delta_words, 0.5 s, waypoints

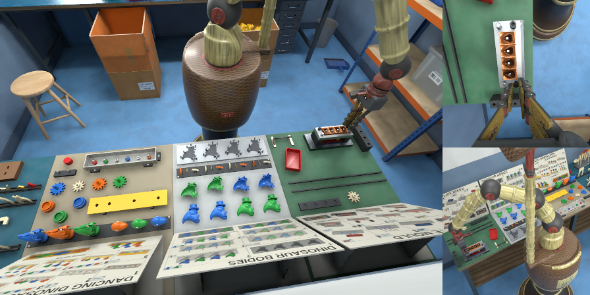R 567 702 610, -1 100 -1, -13 1 99, 12. Base. Camera 800, 2 83 56, 100 -2 0

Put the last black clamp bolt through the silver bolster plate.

R down 6 tipaway 0 open 10 B500500500
